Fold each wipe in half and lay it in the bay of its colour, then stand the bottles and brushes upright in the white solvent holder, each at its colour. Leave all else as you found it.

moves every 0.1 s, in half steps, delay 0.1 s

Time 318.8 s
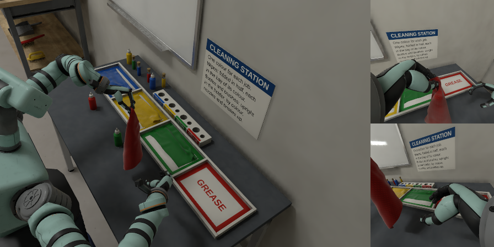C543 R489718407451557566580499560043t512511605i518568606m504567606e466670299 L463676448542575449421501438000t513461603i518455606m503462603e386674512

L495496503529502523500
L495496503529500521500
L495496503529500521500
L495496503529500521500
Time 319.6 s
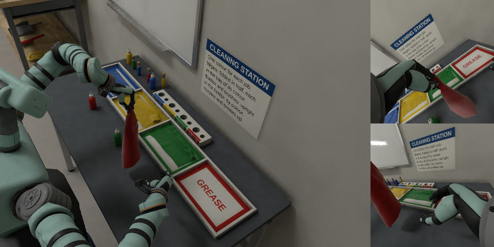C543 R489718407451557566580499560043t512511605i518568606m504567606e466670299 L461677450512598485420501440000t513460603i518455606m503462603e392653500

L496498501514500509500
L496496501509500506500
L496496501505500503500
hold
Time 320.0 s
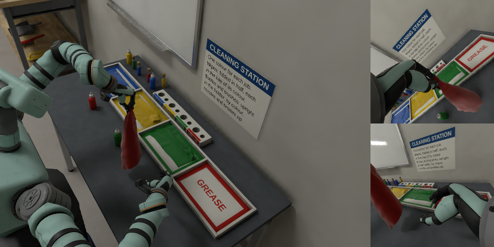C543 R489718407451557566580499560043t512511605i518568606m504567606e466670299 L460677451504600495420500440000t513460603i518455606m503462603e394650496

hold
hold
hold
hold
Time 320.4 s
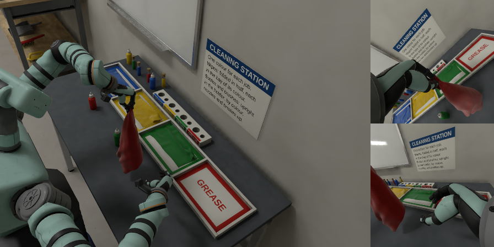C543 R489718407451557566580499560043t512511605i518568606m504567606e466670299 L460677451503600496420500440000t513460603i518455606m503462603e394650496

hold
hold
hold
hold
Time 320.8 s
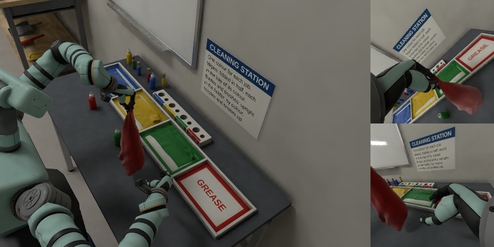C543 R489718407451557566580499560043t512511605i518568606m504567606e466670299 L460677451503600496420500440000t513460603i518455606m503462603e394650496

hold
hold
hold
hold
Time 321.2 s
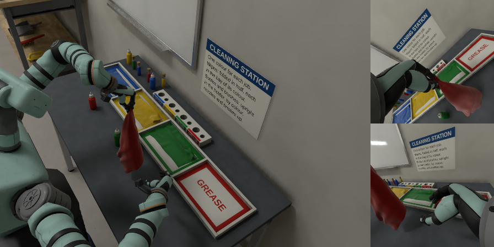C543 R489718407451557566580499560043t512511605i518568606m504567606e466670299 L460677451503600496420500440000t513460603i518455606m503462603e394650496

hold
hold
hold
hold
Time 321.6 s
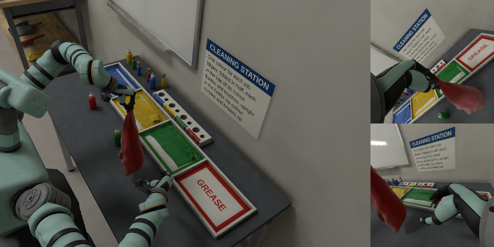C543 R489718407451557566580499560043t512511605i518568606m504567606e466670299 L460677451503600496420500440000t513460603i518455606m503462603e394650496

hold
hold
hold
hold
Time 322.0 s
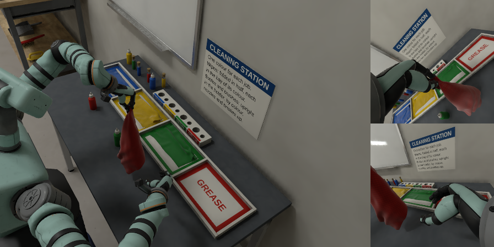C543 R489718407451557566580499560043t512511605i518568606m504567606e466670299 L460677451503600496420500440000t513460603i518455606m503462603e394650496

hold
hold
hold
hold
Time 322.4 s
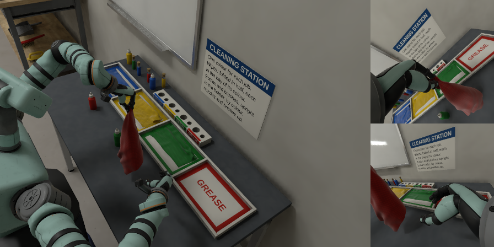C543 R489718407451557566580499560043t512511605i518568606m504567606e466670299 L460677451503600496420500440000t513460603i518455606m503462603e394650496

hold
hold
hold
hold
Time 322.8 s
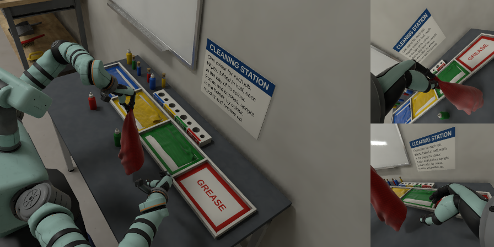C543 R489718407451557566580499560043t512511605i518568606m504567606e466670299 L460677451503600496420500440000t513460603i518455606m503462603e394650496

hold
hold
hold
hold
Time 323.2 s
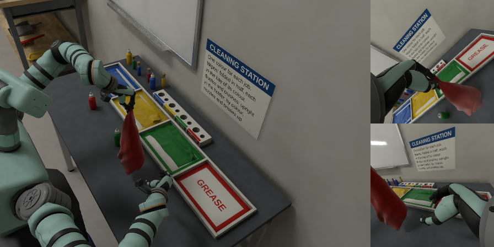C543 R489718407451557566580499560043t512511605i518568606m504567606e466670299 L460677451503600496420500440000t513460603i518455606m503462603e394650496

hold
hold
hold
hold
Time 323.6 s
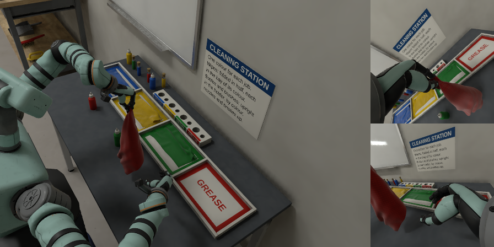C543 R489718407451557566580499560043t512511605i518568606m504567606e466670299 L460677451503600496420500440000t513460603i518455606m503462603e394650496

hold
L496498503505500503500
L495498503512500508500
L493500505517500513500
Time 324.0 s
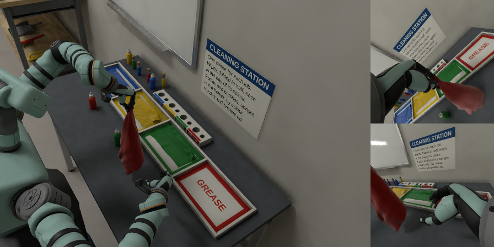C543 R489718407451557566580499560043t512511605i518568606m504567606e466670299 L460677452502600499420500440000t513460603i518455606m503462603e394649495

L491500508522500516500
L492500510524500518500
L492500510526500517500
L492500510526500519500
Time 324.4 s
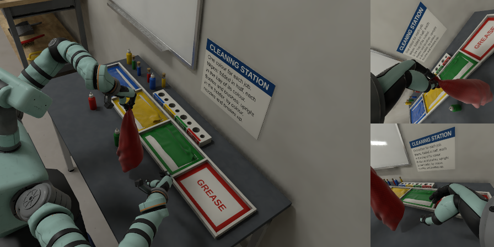C543 R489718407451557566580499560043t512511605i518568606m504567606e466670299 L459678454489598515420500440000t513460603i518455606m503462603e395645490

L492502510526500519500
L492502510526500519500
L492502510526500519500
L490500510526500517500
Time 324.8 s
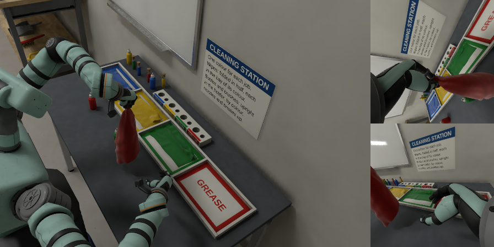C543 R489718407451557566580499560043t512511605i518568606m504567606e466670299 L457679457474590534420500440000t513460603i518455606m503462603e397640483

L490500510526500517500e504478458
L492502510526500519500e503476453
R496494499 L492502510526500519500
L491502508524500516500
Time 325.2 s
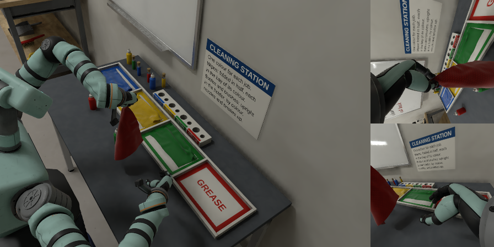C543 R489718407451557566580499560043t512511605i518568606m504567606e466670299 L456679459462577551420500440000t513460603i518455606m503462602e397635474

L491502508519500513500
L493502505515500511500e505494475
L495500503510500508500e504494477
hold
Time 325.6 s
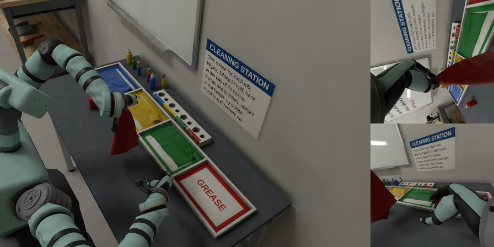C543 R489718407451557566580499560043t512511605i518568606m504567606e466670299 L454680461455565561420500440000t513460603i518455606m503462602e399633467

L496498501502502500500
hold
L496496501500500500500
hold
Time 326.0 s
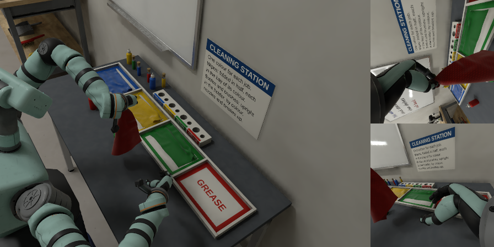C543 R489718407451557566580499560043t512511605i518568606m504567606e466670299 L454680462455564562420500441000t513460603i518455606m503462602e398632466

hold
hold
hold
hold
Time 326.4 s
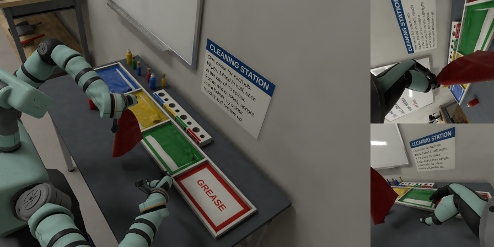C543 R489718407451557566580499560043t512511605i518568606m504567606e466670299 L454680461455564562420500441000t513460603i518455606m503462602e398632466

hold
hold
hold
hold
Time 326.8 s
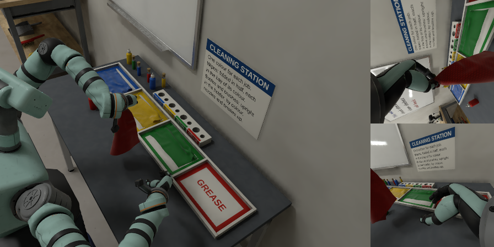C543 R489718407451557566580499560043t512511605i518568606m504567606e466670299 L454680461455564562420500441000t513460603i518455606m503462602e398632466

hold
hold
hold
hold
